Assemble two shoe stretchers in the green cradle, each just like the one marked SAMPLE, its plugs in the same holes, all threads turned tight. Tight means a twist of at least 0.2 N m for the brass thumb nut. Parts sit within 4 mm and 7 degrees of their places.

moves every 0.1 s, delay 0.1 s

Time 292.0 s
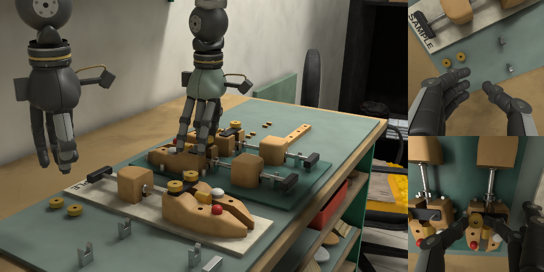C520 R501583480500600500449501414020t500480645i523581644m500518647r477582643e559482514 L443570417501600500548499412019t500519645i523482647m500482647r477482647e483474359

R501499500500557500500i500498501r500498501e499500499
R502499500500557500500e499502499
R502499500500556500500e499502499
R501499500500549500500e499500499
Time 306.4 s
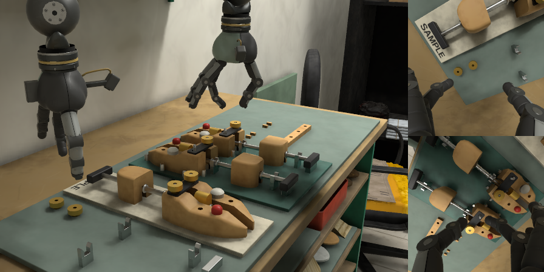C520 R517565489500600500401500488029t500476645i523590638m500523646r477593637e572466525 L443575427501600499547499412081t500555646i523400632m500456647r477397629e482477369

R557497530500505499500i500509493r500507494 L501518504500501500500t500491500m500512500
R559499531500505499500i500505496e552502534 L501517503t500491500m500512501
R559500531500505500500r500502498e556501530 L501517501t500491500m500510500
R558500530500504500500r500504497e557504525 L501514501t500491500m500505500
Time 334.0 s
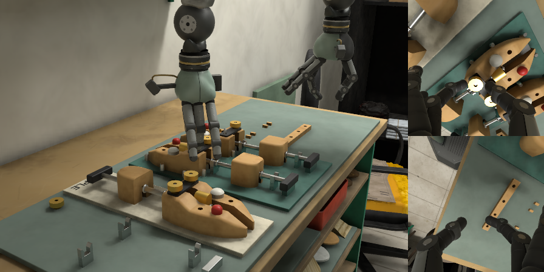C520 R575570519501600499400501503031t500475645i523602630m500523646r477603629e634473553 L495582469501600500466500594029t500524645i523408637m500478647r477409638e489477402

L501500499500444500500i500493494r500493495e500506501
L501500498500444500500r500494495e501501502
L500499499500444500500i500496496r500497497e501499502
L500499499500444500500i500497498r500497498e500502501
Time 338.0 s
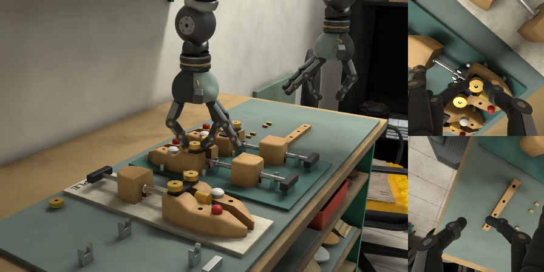C520 R575570519501600499400501503031t500475645i523602630m500523646r477603629e634474553 L495583469500600500401500511020t500520645i523414642m500482646r477419644e494465407

L500499498500558500500e501499502
L500499499500558500500e501500502
L501499499500559501500e501500502
L501499499500559501500e501500501
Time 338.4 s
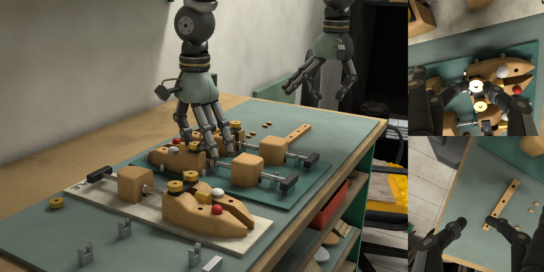C520 R575570519501600499400501503031t500475645i523602630m500523646r477603629e634473553 L495583469501600500444501583020t500520645i523414642m500482646r477421645e494464408

L501499499500558500500e500502501
L500499499500558500500e501500502
L500499498501559500500e500501501
L501499499501557500500e499502499
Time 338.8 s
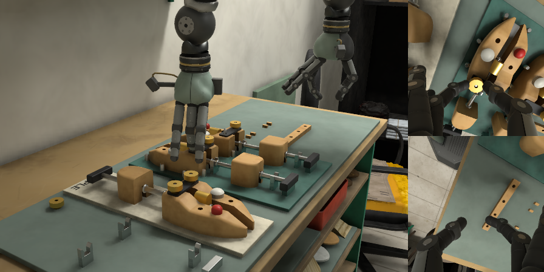C520 R575570519501600499400501503031t500475645i523602630m500523646r477603629e634473553 L495583469500600499527500596020t500520645i523414642m500482646r477421645e495464408

L501499499500559500500e500501501
L501498499500559501500e501500502
L500498499500557501500
L500499499500549500500e502498502
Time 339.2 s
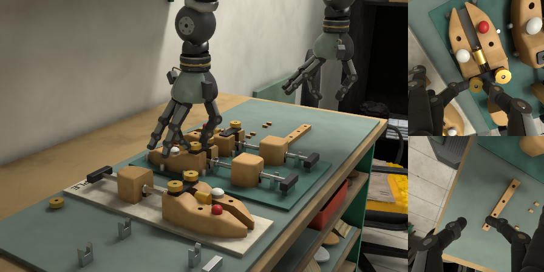C520 R575570519501600499400501503031t500475645i523602630m500523646r477603629e634473553 L495583469500600500591500541020t500520645i523414642m500482646r477421645e495464408

L500499499500539500500
L500499498500522500500
L500498498500508500500
hold
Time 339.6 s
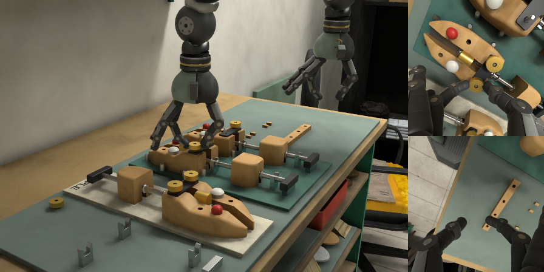C520 R575570519501600499400501503031t500475645i523602630m500523646r477603629e634473553 L495583469500600500600500495020t500520645i523414642m500482646r477421645e496462410

L501499499
Lt500492497m500512496r500501500
L501499499500497500500t500497499m500504499
L500499499500491499500t500501500m500499500r500499500
L500499498500473499500r500499500
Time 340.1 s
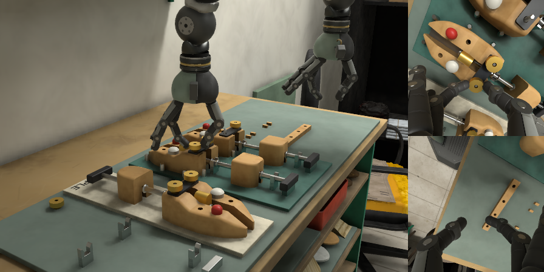C520 R575570519501600499400501503031t500475645i523602630m500523646r477603629e634473553 L495583469500600500600500496020t500520645i523414642m500482646r477422645e496462410

L500498498500455500500t500501500e488521490
L500498498500446500500t500501500m500499500
L500498497500446500500t500503500m500498500
L501499498500445500500
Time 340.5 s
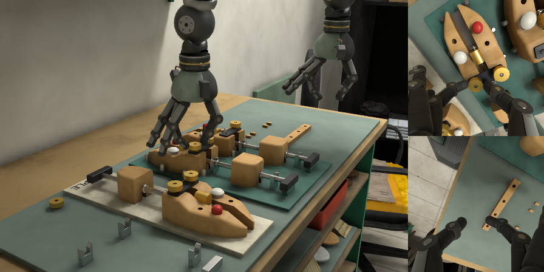C520 R575570519501600499400501503031t500475645i523602630m500523646r477603629e634473553 L495582469501600500586499551024t500522645i523414642m500480647r477421645e492468406

L501499498500445500500
L501499498500445500500i500492495m500499500r500489494
L501500498500446500500i500488491m500499500r500483489
L501500498500446500500r500483489e498512499
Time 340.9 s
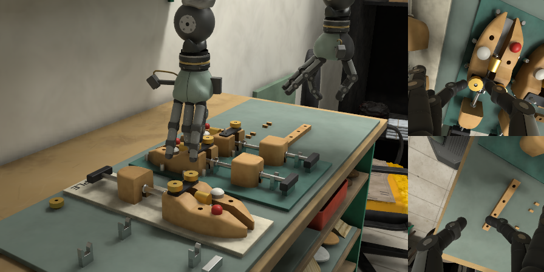C520 R575570519501600499400501503031t500475645i523602630m500523646r477603629e634473553 L495582469501600500520500598028t500524645i523413641m500478647r477419644e489475403

L500500498500445500500i500490492r500486490
L500499498500446500500i500493494r500491493
L501499499500445500500r500494495e499508500
L501499499500445500500e502497504
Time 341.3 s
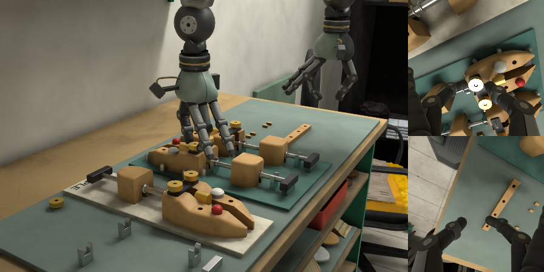C520 R575570519501600499400501503031t500475645i523602630m500523646r477603629e634473553 L495582469501600500443500582029t500524645i523400632m500477647r477400632e488481401

L500499499500446500500r500497497
L500499499500445500500e501499502
L500500498500445500500
L501499499500445500500e502497504
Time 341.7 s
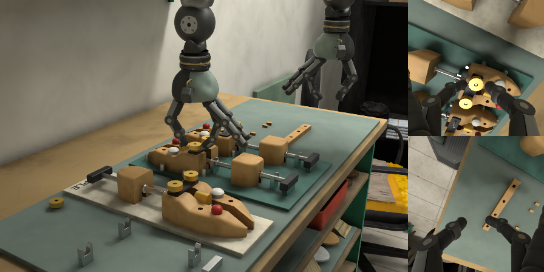C520 R575570519501600499400501503031t500475645i523602630m500523646r477603629e634473553 L495582469501600500401501514029t500524645i523398629m500477647r477400631e488481401

L501500498500444500500
L500498499500445500500e501498502
L500500498500445500500
L500499499500446500500e500499501
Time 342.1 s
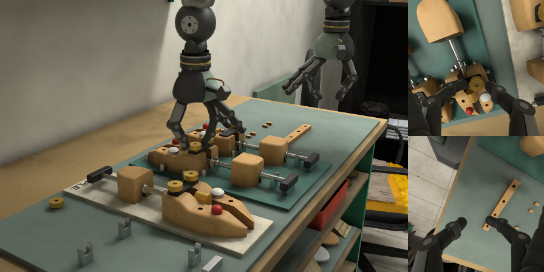C520 R575570519501600499400501503031t500475645i523602630m500523646r477603629e634474553 L495582469501600500423500436029t500524645i523398629m500477647r477400631e488481402

L501501498500446500500e500501501
L500501499500452500500
L501502498500462500500e500502501
L500500498500478500500
